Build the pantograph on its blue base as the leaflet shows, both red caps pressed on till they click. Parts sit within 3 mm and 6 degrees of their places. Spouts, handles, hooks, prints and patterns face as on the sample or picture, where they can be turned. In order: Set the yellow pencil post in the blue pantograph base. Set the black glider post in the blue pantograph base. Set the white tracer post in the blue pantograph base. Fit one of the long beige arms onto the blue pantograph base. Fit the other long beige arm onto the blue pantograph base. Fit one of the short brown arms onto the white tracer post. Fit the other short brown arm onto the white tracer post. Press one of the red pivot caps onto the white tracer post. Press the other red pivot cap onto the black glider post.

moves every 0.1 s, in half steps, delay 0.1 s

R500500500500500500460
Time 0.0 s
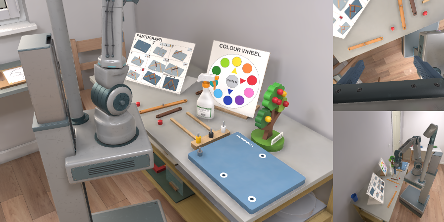C531 R448630619500600500524500403110e461553534

R506504493500500500460
R516512482500502500460
R533526466500504500460
R548538451500504500500
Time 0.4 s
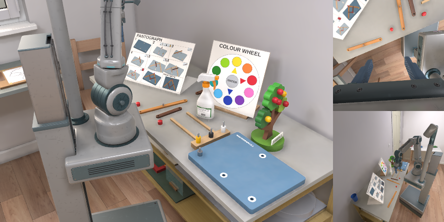C531 R450632617500600500524500403055e460553532

R560548438500504500500
R566552432500506500500
R569554428500506500500
R569554428500506500500
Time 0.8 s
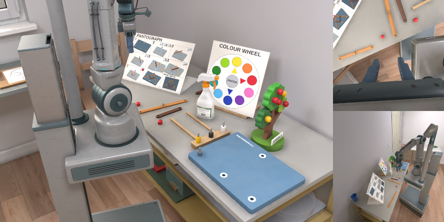C531 R463642604500600500520500402040e452551524

R569554428500506500500
R568554430498506499500
R568556430498506499500
R566556430501506498500
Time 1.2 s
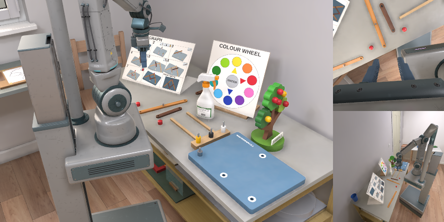C531 R477653590499600500516500401040e446551520

R567554428501506498500
R567552428500506500500
R569554428498506499500
R569556428498506499500
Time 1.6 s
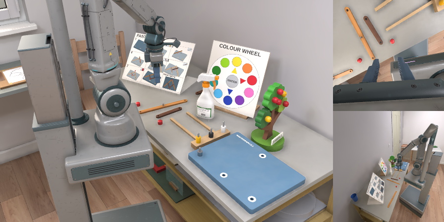C531 R490664575499600500512500401040e448551520

R566556430500506500500
R566554430501506498500
R567554428501506498500
R565556427498506499500
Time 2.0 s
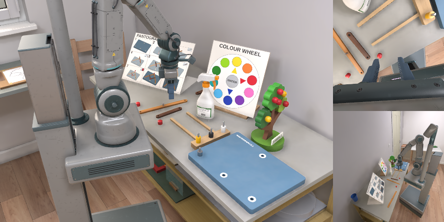C531 R504676561499600500508500400040e459551522

R567556428498506499500
R564556429499506498500
R560554430501506498500
R558554431501506498500
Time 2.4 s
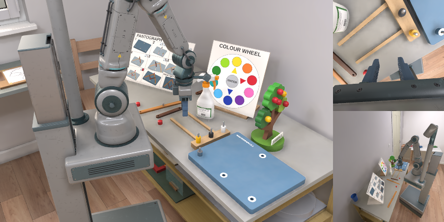C531 R517688546499600500503500400040e475554522

R551548440500506500500
R540542449
R527530464498502499500
R517522476499502498500
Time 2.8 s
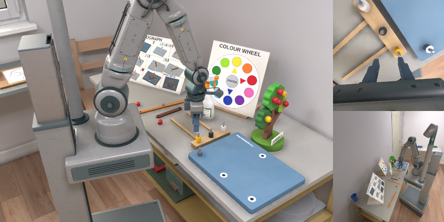C531 R526697534499600500500500400040e490559519

R510512488
hold
hold
hold
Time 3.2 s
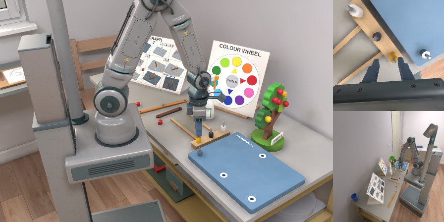C531 R528699532500600500499500400040e494561519

R500512492
R499524481500502500500
R499536481
R499538489
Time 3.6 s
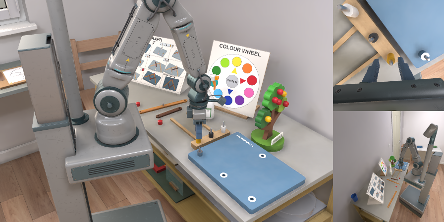C531 R528703530500600500499500400040e496562518

R499534496
R501524498
R500512500
hold
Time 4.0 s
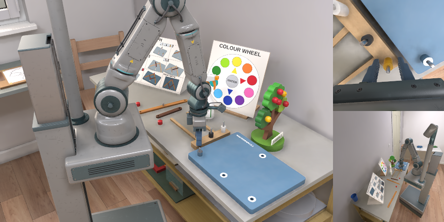C531 R528709529500600500499500400040e503566520

hold
R500500500500500500460
hold
hold
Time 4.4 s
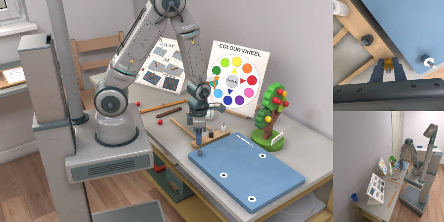C531 R528709529500600500499500400018e503566520

hold
R500498500
R500486500
R501474498
R505464491
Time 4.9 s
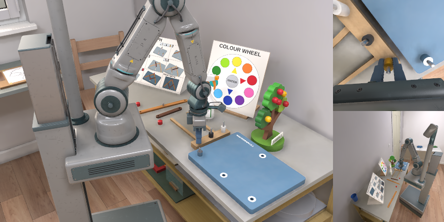C531 R528707529500600500499500400018e502566520

R511464478
R522466452
R532470428
R540480412
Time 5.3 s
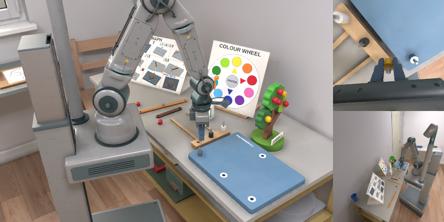C531 R531700523500600500499500400018e496562515

R545488403e503508438
R548496399
R546500399
R546502401
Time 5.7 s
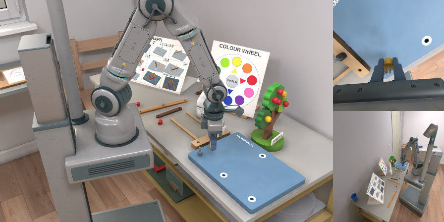C531 R540698503500600500499500400018e496563502

R546502401
R548502399
R546504399
R546506399
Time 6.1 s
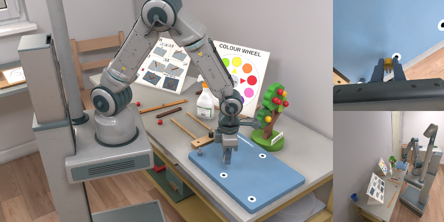C531 R550699483499600500499500400018e499567491

R546508399
R545508405
R540510412
R535510425
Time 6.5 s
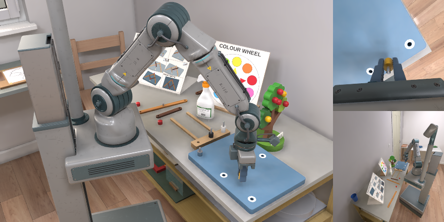C531 R559700463499600500499500400018e503574480

R528510439e511530464
R518508459e506522473
R512506474
R505504489
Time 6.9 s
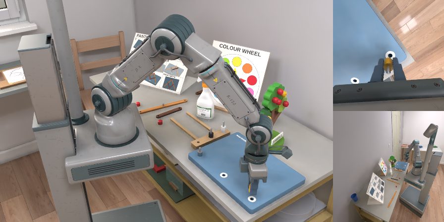C531 R564702451499600500499500400018e506580473

hold
hold
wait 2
R499502502
R499506502
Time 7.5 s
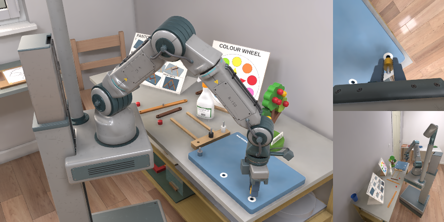C531 R565703451500600500499500400018e506581472

R499510502
R499512502
R500512500
R500512500
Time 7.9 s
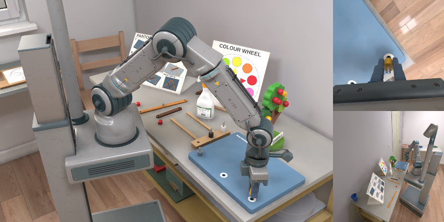C531 R564705451500600500499500400018e507582472

R500512500
R500512500
R500512500
R500512500
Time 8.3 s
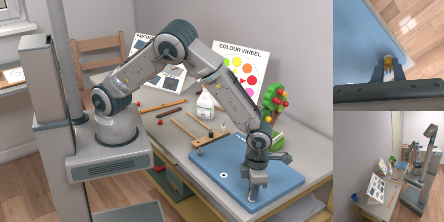C531 R564707451499600500499500400018e508583471

R500512500
R500512500
R500510500
hold
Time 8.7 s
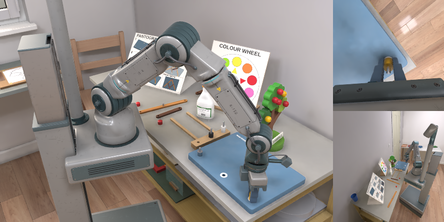C531 R564709451500600500499500400018e509585471

hold
R500500500
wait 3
R500500500500500500522
hold
hold
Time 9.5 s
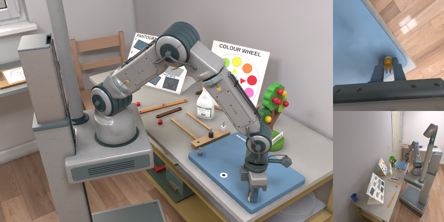C531 R564709451500600500499500400029e509585471

hold
R500494500
R500478500
R500462500
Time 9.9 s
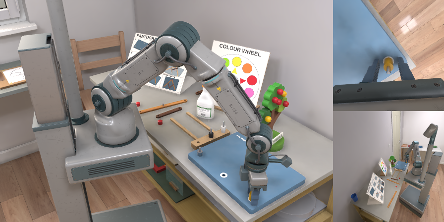C531 R564709451500600500499500400040e509585471

R499450502
R497450512499502502500
R492458533501508504500
R485468558500516506500
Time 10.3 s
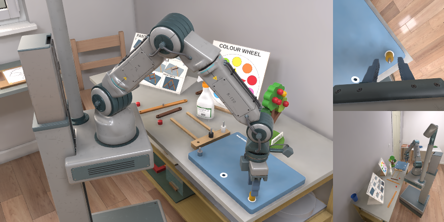C531 R564699452499600500498500400040e505580473

R478476581501522511500
R472484596502526515500
R472492602505526518500
R472498602505526520500
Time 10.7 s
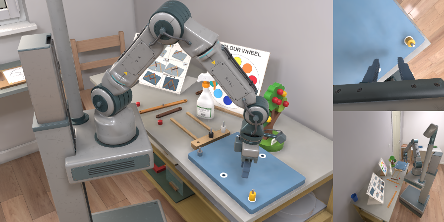C531 R559695469491600501482500402040e505574483

R470500602506526521500
R472500602506526521500
R472500602509526519500
R472500602509526519500e510502522
